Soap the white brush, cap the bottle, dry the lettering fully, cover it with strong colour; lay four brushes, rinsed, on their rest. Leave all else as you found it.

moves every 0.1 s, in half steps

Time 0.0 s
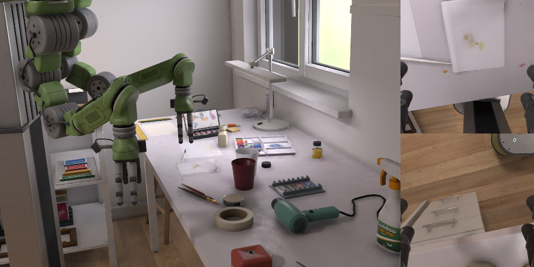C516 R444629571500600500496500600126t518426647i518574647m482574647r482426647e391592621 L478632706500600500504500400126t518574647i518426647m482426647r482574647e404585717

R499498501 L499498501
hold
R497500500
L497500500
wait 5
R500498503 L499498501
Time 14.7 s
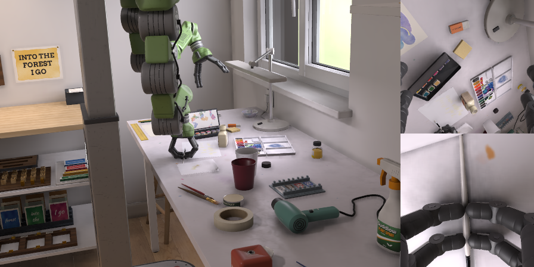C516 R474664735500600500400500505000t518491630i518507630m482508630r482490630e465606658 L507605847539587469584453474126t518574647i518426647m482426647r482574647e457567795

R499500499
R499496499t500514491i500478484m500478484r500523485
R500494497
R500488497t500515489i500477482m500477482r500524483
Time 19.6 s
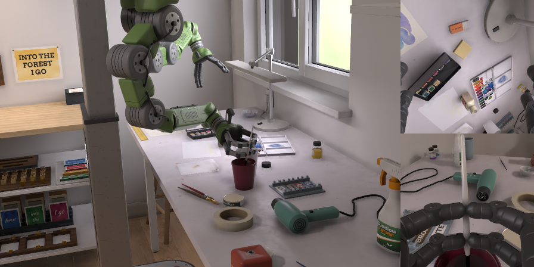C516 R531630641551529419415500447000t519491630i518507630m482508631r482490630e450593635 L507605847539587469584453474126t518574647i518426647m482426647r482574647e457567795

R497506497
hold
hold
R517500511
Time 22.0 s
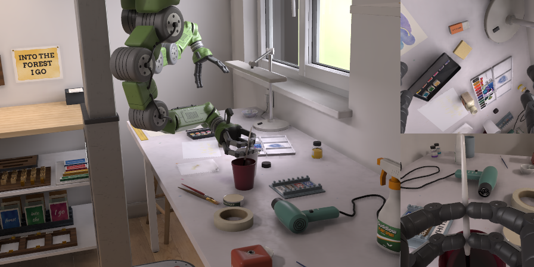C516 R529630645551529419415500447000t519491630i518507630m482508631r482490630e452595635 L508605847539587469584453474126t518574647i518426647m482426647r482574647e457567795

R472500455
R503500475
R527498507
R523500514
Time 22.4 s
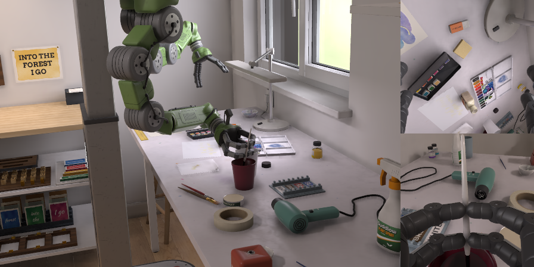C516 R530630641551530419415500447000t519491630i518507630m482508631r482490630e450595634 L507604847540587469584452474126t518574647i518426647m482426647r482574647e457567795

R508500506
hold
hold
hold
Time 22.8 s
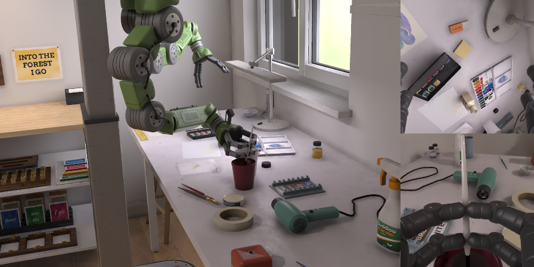C516 R530630642551529419415500447000t519491630i518507630m482508631r482490630e451595635 L507604847539587469584453474126t518574647i518426647m482426647r482574647e457567795

hold
R499490499
R499478499
R499464499
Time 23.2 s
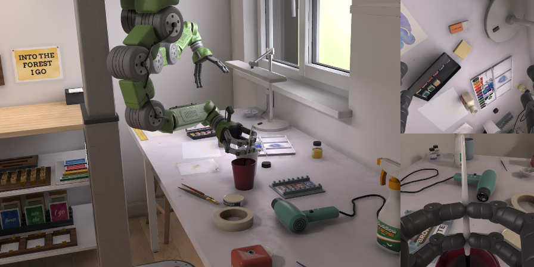C516 R530627642551529419415500447000t519491630i518507630m482508631r482490630e450594634 L507605847539587469584453474126t518574647i518426647m482426647r482574647e457567795

R499450499
R499438496
R497434494
R494440492501504496500
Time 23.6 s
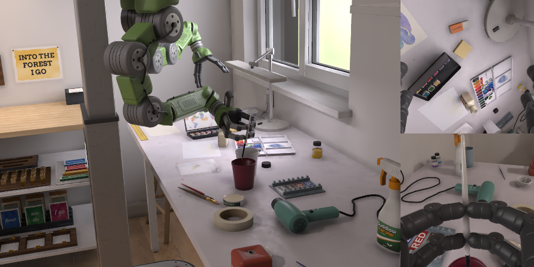C516 R530613642551530419415501447000t519491630i518507630m482508631r482490630e449591633 L507605847539587469584452474126t518574647i518426647m482426647r482574647e457567795

R489450486506510492500
R479468470511518486500
R468488456517528477500
R455508443521536470500
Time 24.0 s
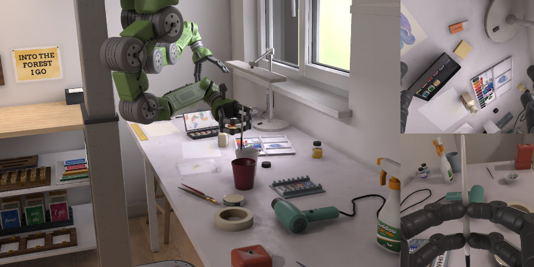C516 R524608635542533415409518462000t519491630i518507630m482508631r482490630e446588632 L507605847539587469584453474126t518574647i518426647m482426647r482574647e457567795

R448524436523542466500
R449532441521542468500
R453538448517538469500
R453544453513536473500
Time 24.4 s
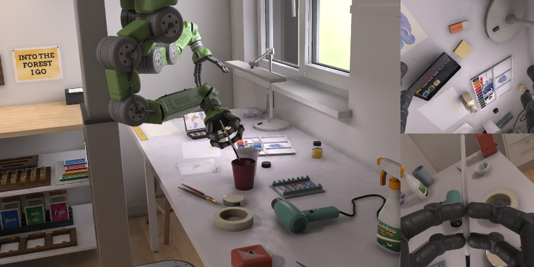C516 R513616622524537410410543494000t519491630i518507630m482508631r482490630e439588630 L507605847539587469584452474126t518574647i518426647m482426647r482574647e457567795

R455548457510534473500
R452556457509534472500
R449562457509536472500
R449564460506536472500
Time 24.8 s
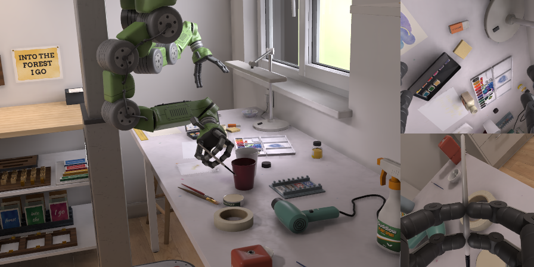C516 R502628613508540409423561520000t519491630i518507630m482508631r482490630e432591632 L507605847539587469584453474126t518574647i518426647m482426647r482574647e457567795

R453562465503532475500
R463550472503526480500
R475534480503518486500
R489516489501508493500
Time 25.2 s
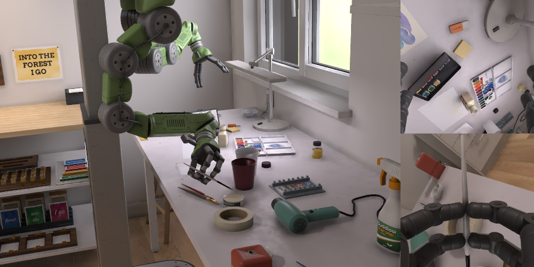C516 R495638608498540408437570533000t519491630i518507630m482508631r482490630e428594635 L507605847539587469584452474126t518574647i518426647m482426647r482574647e457567795

hold
hold
R500506500
R499512501
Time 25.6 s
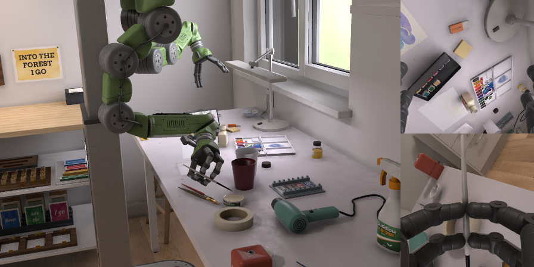C516 R495639608498540409437570533000t519491630i518507630m482508631r482490630e428594636 L507605847539587469584452474126t518574647i518426647m482426647r482574647e457567795

R497516500
R497520500
R499520501
R499518501
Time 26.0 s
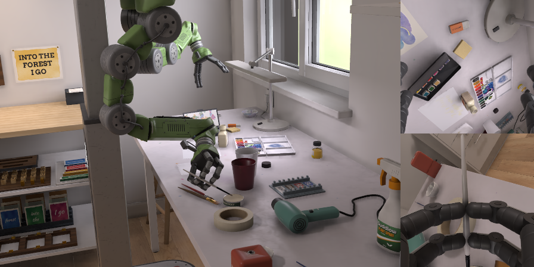C516 R494643609498540408437570532000t519491630i518507630m482508631r482490630e429596635 L507605847539587469584452474126t518574647i518426647m482426647r482574647e457567795

R499512499
R497506497
R484502493
R476500490
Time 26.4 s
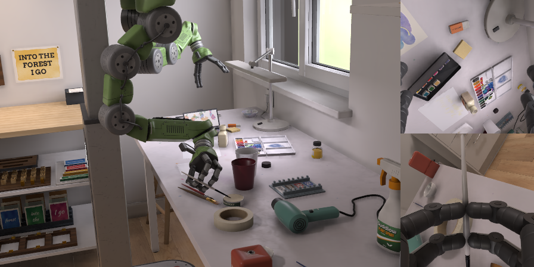C516 R492644608498540408437570532000t519491630i518507630m482508631r482490630e428595635 L507605847539587469584453474126t518574647i518426647m482426647r482574647e457567795

R494498497
R518498504
R533500510
R531502509
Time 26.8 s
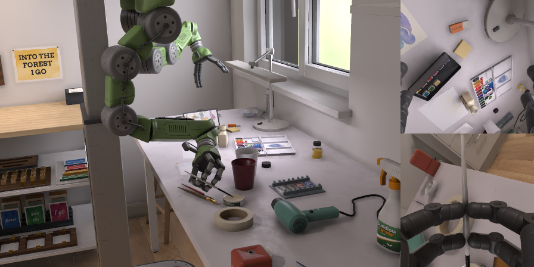C516 R496644610498540409437570533000t519491630i518507630m482508631r482490630e430597636 L507604847540587469584452474126t518574647i518426647m482426647r482574647e457567795

R506502500
R477502491
R465500487
R467498487
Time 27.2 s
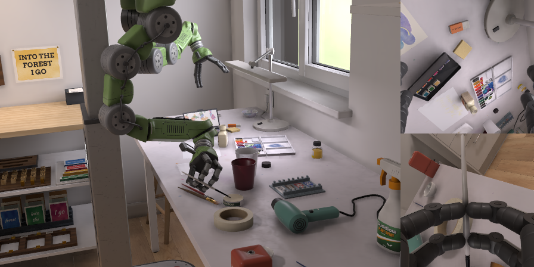C516 R492644608498540409437570533000t519491630i518507630m482508631r482490630e428596634 L507605847539587469584452474126t518574647i518426647m482426647r482574647e457567795

R493498496
R521498504
R534500509
R531502509
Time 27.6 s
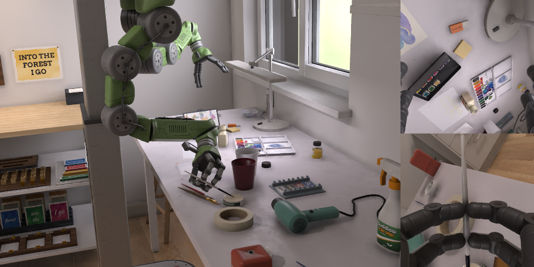C516 R496644609498540409437570533000t519491630i518507630m482508631r482490630e430597636 L507605847539587469584452474126t518574647i518426647m482426647r482574647e457567795

R506502500
R477502491
R463500486t500518486m501471474
R467498487
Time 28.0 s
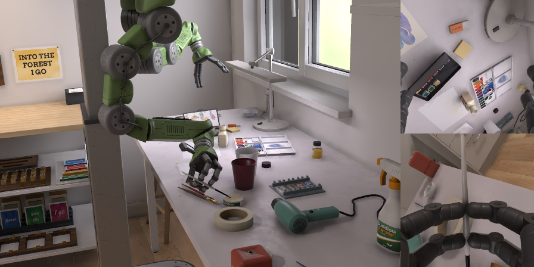C516 R492644608498540409437570532000t519491630i518507630m482508631r482490630e428595635 L507605847539587469584452474126t518574647i518426647m482426647r482574647e457567795

R493498496
R520500506
R535502510
R531502509
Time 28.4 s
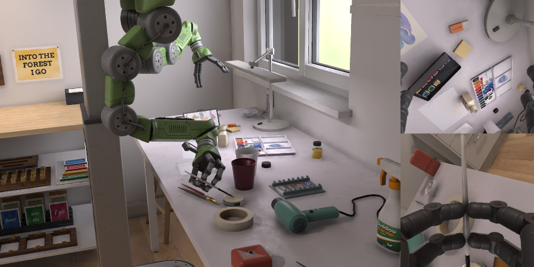C516 R496644609498540409437570533000t519491630i518507630m482508631r482490630e430597636 L507605847539587469584452474126t518574647i518426647m482426647r482574647e457567795

R506502500
R477502491
R463500486
R467498487
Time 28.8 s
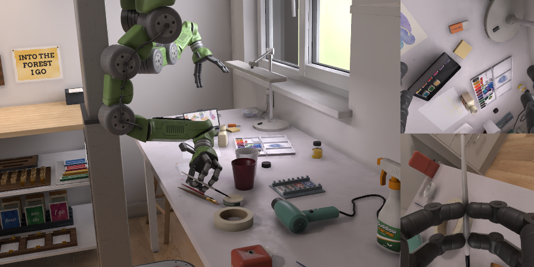C516 R492644608498540409437570532000t519491630i518507630m482508631r482490630e428596635 L507605847539587469584452474126t518574647i518426647m482426647r482574647e457567795

R493498496
R521498507
R535500510
R531502509
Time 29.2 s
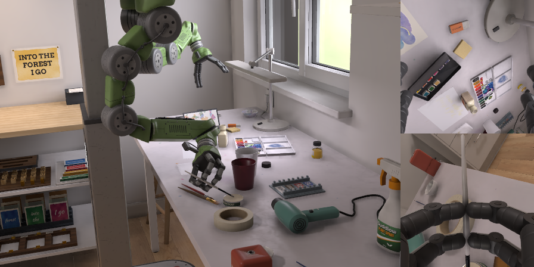C516 R496644609498540408437570533000t519491630i518507630m482508631r482490630e430597636 L507605847539587469584453474126t518574647i518426647m482426647r482574647e457567795

R504502499
R480500491
R477500491
hold
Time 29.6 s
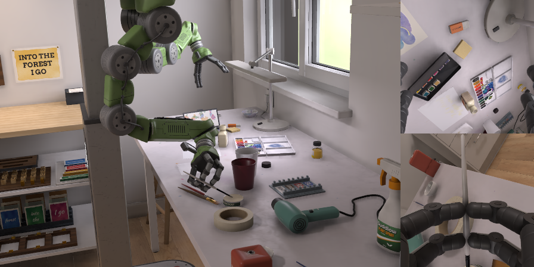C516 R494644609498540409437570533000t519491630i518507630m482508631r482490630e429596635 L507604847540587469584452474126t518574647i518426647m482426647r482574647e457567795

hold
hold
hold
hold
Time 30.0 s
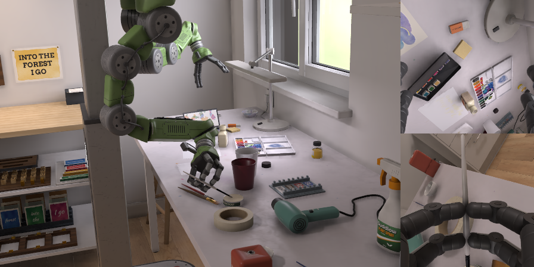C516 R494644609498540409437570532000t519491630i518507630m482508631r482490630e429596635 L507605847539587469584453474126t518574647i518426647m482426647r482574647e457567795

hold
R499502499
hold
hold
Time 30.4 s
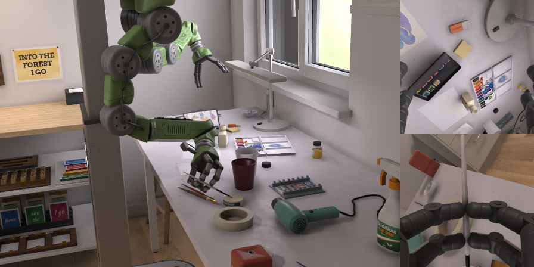C516 R494644609498540409437570533000t519491630i518507630m482508631r482490630e429596635 L507605847539587469584452474126t518574647i518426647m482426647r482574647e457567795

hold
R501500499
hold
R503502497
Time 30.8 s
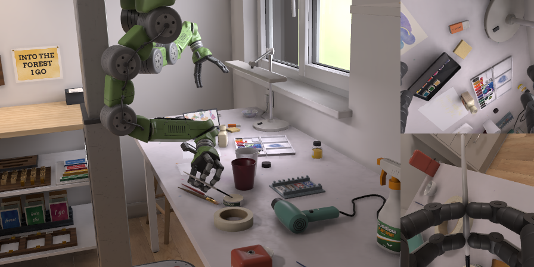C516 R495644609498540409437570532000t519491630i518507630m482508631r482490630e429596635 L507605847539587469584452474126t518574647i518426647m482426647r482574647e457567795

R503502497
R503502497
R500502497501500501500
R487500493
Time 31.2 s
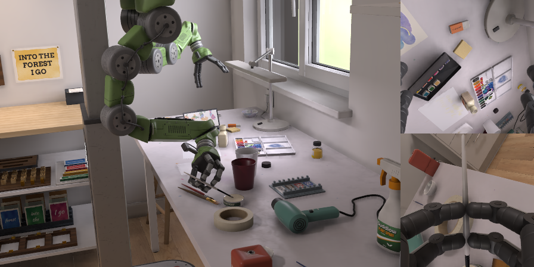C516 R495644609498541409436570533000t519491630i518507630m482507631r482490630e429596636 L507605847539587469584452474126t518574647i518426647m482426647r482574647e457567795

R477498491
R494498497
R521498504
R534500509
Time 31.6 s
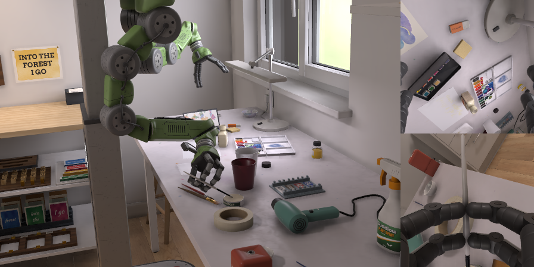C516 R496644609497541409436570533000t519491630i518507630m482508631r482490630e429596636 L507604847540587469584452474126t518574647i518426647m482426647r482574647e457567795

R530502507
R506502500
R477502491
R465502487
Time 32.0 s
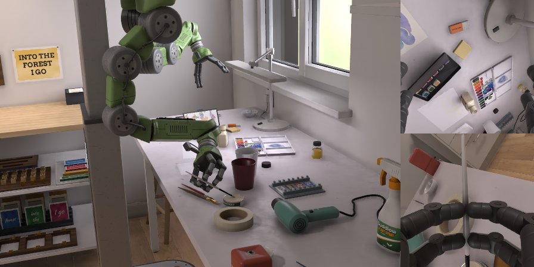C516 R495644609497541409436570533000t519491630i518507630m482507631r482490630e430597636 L508605847539587469584453474126t518574647i518426647m482426647r482574647e457567795

R467500487
R492498494
R521498504
R535500510
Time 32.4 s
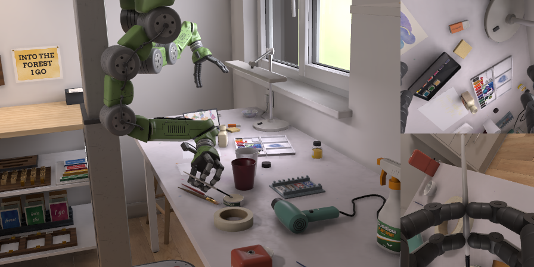C516 R496644609498541409436570533000t519491630i518507630m482507631r482490630e429596636 L507604847540587469584452474126t518574647i518426647m482426647r482574647e457567795

R531502509
R506502500
R477502491
R463502486
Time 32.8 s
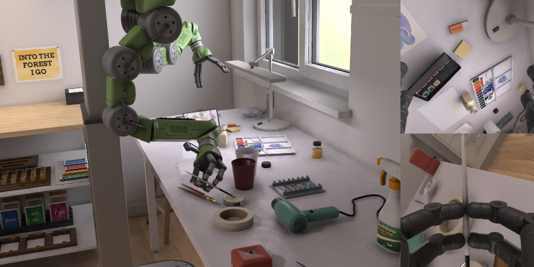C516 R495644609497541409436570533000t519491630i518507630m482507631r482490630e430597636 L508605847539587469584453474126t518574647i518426647m482426647r482574647e457567795

R465500487
R493498496
R521498504t499518486i501471475m501471473r501529477
R535500510
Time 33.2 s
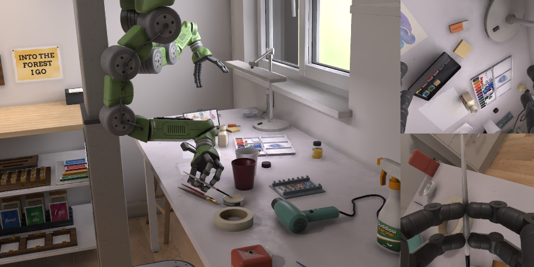C516 R495644609498541409436570533000t518491630i518507631m482508631r482490630e429596636 L507604847540587469584452474126t518574647i518426647m482426647r482574647e457567795

R531502509
R506502500
R480502491
R479500490
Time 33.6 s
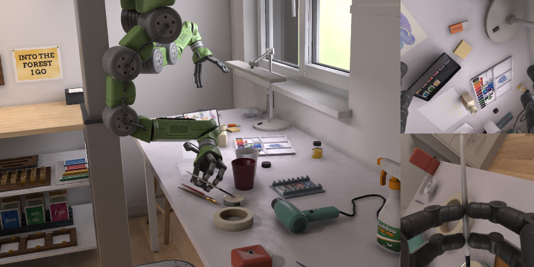C516 R496644609497541409436570533000t517491631i518507631m482507630r482490630e430597637 L507605847539587469584453474126t518574647i518426647m482426647r482574647e457567795

hold
hold
hold
R500492500
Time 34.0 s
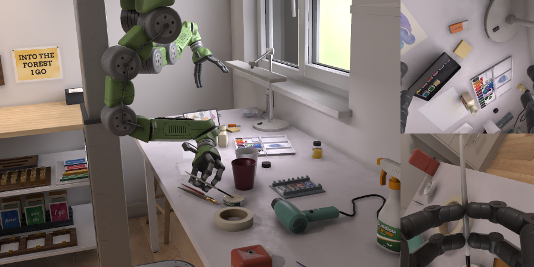C516 R495644609497541409436570533000t517491631i518507631m482508631r482490630e429597636 L507605847539587469584452474126t518574647i518426647m482426647r482574647e457567795

R500482500
R501468499
R503456500500498503500
R508448503501494507500
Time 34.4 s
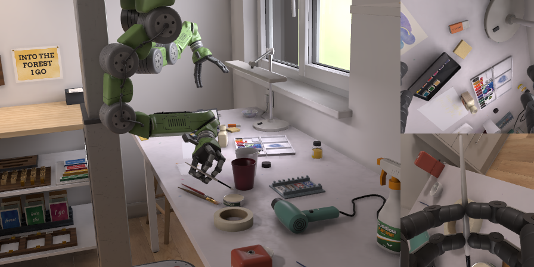C516 R496636609498541409435568532000t517491631i518507631m482508631r482490630e429595635 L507605847539587469584452474126t518574647i518426647m482426647r482574647e457567795

R514448509501490510500
R523452514501484513500e509494492
R531454517503480517500e513502493
R537456523501476521500e517504494
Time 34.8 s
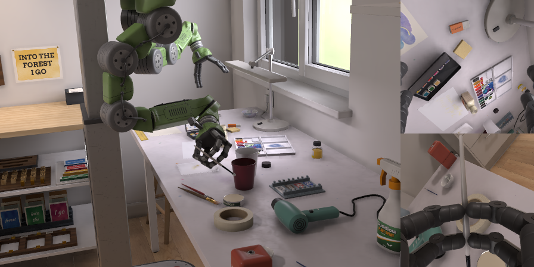C516 R502625613505543410424560524000t517491631i518507631m482508631r482490630e430593634 L507605847539587469584453474126t518574647i518426647m482426647r482574647e457567795

R541458527501472524500e523502494
R544460530501468527500
R545462531500466528500
R547464535496462530500e528506500
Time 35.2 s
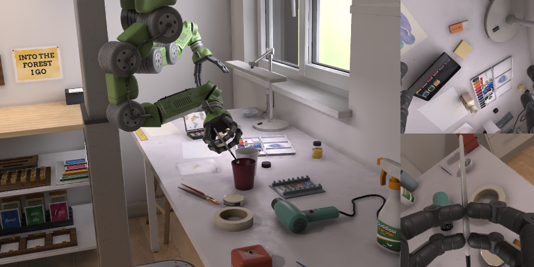C516 R512617621518546413409542504000t517491631i518507631m482508631r482490630e436593633 L507605847539587469584452474126t518574647i518426647m482426647r482574647e457567795

R549466538494460531500e530510501
R552468544493456533500
R554472548490454533500
R551484548487454533500
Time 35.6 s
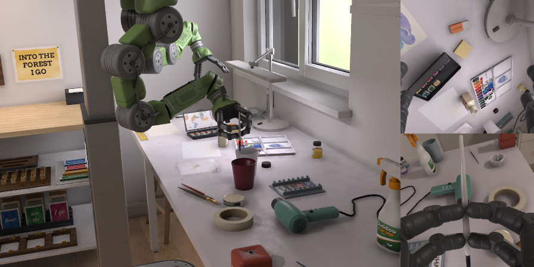C516 R524610631534547419406518471000t517491631i518506631m482508631r482490630e443594635 L507605847539587469584453474126t518574647i518426647m482426647r482574647e457567795

R545496545487454530500
R535518535489464523500
R524540524491474514500t502519485
R513558513496486507500
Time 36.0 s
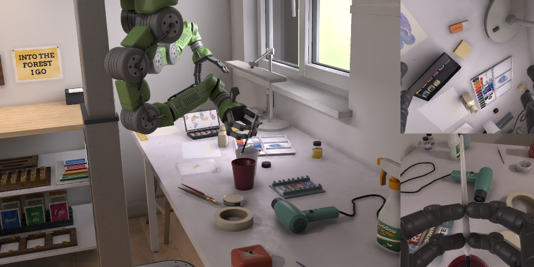C516 R532616639546546424414500448000t518491630i518507631m482507631r482490630e446596635 L507605847539587469584453474126t518574647i518426647m482426647r482574647e457567795

R503566503500494503500
R499566499
R499562499
R497548497
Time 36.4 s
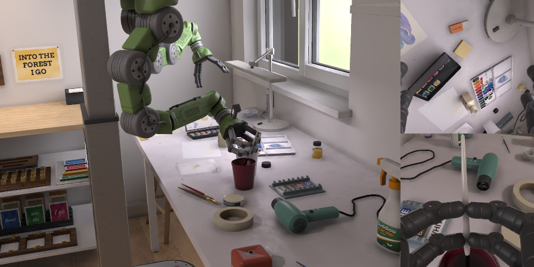C516 R533630639546547425415500447000t520491630i518507631m482507631r482490630e446599635 L507605847539587469584453474126t518574647i518426647m482426647r482574647e457567795

R497530497
R499514499
hold
hold
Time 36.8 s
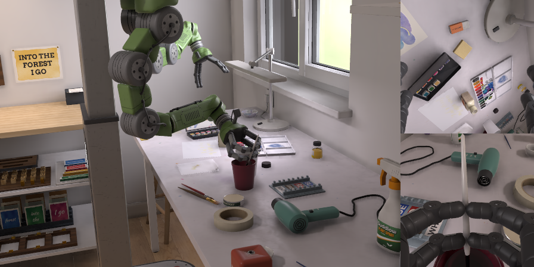C516 R532633639547547425415500447000t520491630i518507631m482507631r482490630e446600635 L507605847539587469584453474126t518574647i518426647m482426647r482574647e457567795

hold
hold
R517498509
R528500520
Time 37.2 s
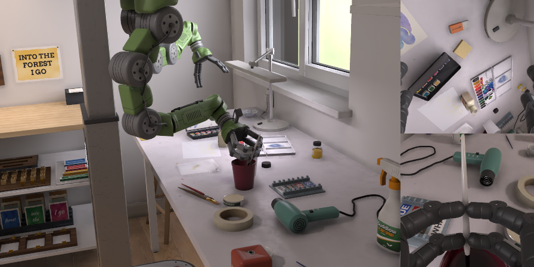C516 R535632641547547425415500447000t520491630i518507631m482507631r482490630e447601636 L507604847539587469584452474126t518574647i518426647m482426647r482574647e457567795

R500500514
R465500499
R458498474
R469498458
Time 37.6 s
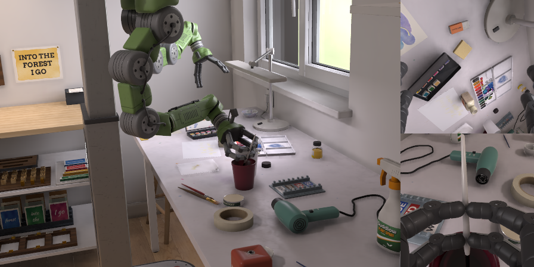C516 R530632639547547425415500447000t520491630i518507631m482507631r482490630e446599633 L507605847539587469584453474126t518574647i518426647m482426647r482574647e457567795

R504500470
R537500494
R544500521
R530500538
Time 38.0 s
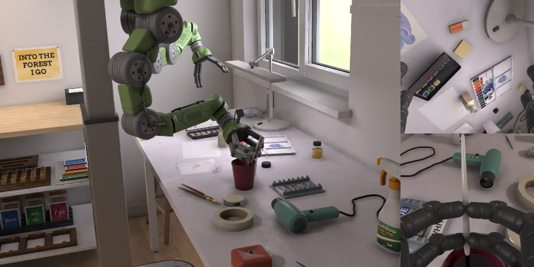C516 R536633640546547425415500447000t520491630i518507631m482507631r482490630e446601637 L507605847539587469584453474126t518574647i518426647m482426647r482574647e457567795

R493500527
R459500501
R453498473
R469500458
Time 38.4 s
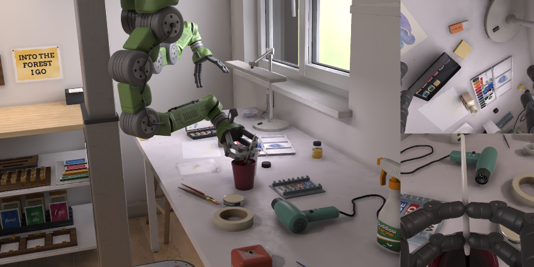C516 R529632639547547425415500447000t520491630i518507631m482507631r482490630e446599633 L507604847539587469584452474126t518574647i518426647m482426647r482574647e457567795

R507500470
R540500494
R544500521
R527500538
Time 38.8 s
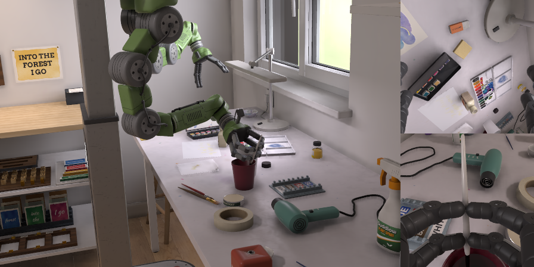C516 R536633640546547425415500447000t520491630i518507631m482507631r482490630e446601637 L507605847539587469584453474126t518574647i518426647m482426647r482574647e457567795

R491500525
R459500501t498519485i501471475m501471473r501529478
R455498474
R470500459
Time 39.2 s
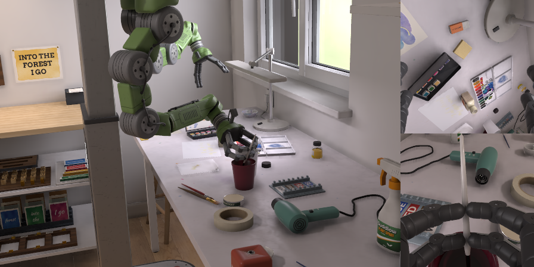C516 R529632639547547425415500447000t517491630i518507631m482508631r482490630e446599633 L507604847539587469584452474126t518574647i518426647m482426647r482574647e457567795

R507500470
R538500496
R544500521
R528500537
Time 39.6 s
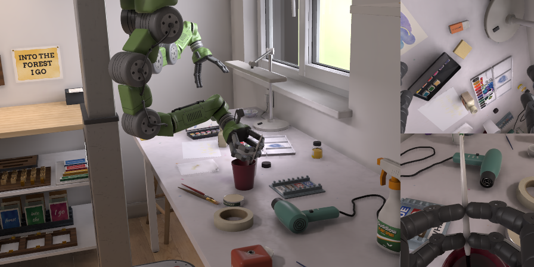C516 R536633640546547425415500447000t517491631i518507631m482508631r482490630e446601637 L507605847539587469584453474126t518574647i518426647m482426647r482574647e457567795

R491500525
R459500501
R455498474
R470500459
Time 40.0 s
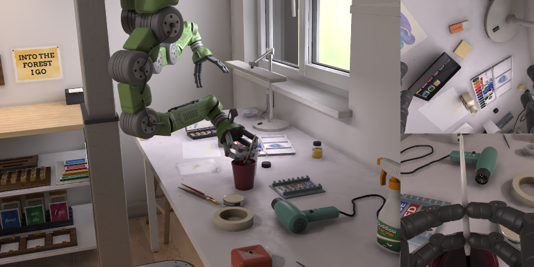C516 R529632639547547425415500447000t517491631i518507631m482508631r482490630e446599633 L507604847539587469584452474126t518574647i518426647m482426647r482574647e457567795

R507500470
R538500496
R542500523
R528500537
